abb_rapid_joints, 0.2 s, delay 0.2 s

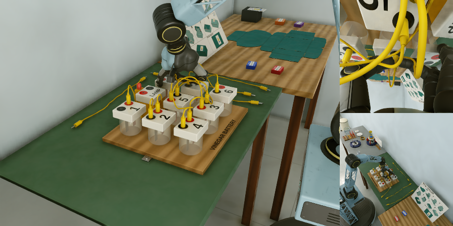R joints 8 13 15 118 -42 62 33, 586 -103 121, -1 -55 -84, 100 -2 0, 4, tips 0 -16 159, 30 96 176, 0 12 161, -30 95 176. Torso joints 265. Base. Camera 215 894 598, 35 -80 -50, -92 -40 0
MoveAbsJ [8.4,13.4,15.5,118.0,-42.5,61.9,32.8], vmax, fine, tool0;
g_MoveTo 4.5;
Set_thumb [0.0,-16.1,159.0];
Set_index [30.3,95.6,176.1];
Set_middle [0.0,11.7,161.3];
Set_ring [-30.3,95.1,176.3];
Set_torso [265.3];
Set_base [0.0,0.0,0.0];

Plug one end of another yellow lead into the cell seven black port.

MoveAbsJ [9.1,13.2,15.5,117.8,-41.1,61.2,31.2], vmax, fine, tool0;
g_MoveTo 16.6;
Set_thumb [0.0,-20.7,157.9];
Set_index [30.3,121.0,160.3];
Set_middle [0.0,19.8,159.8];
Set_ring [-30.3,121.8,159.6];
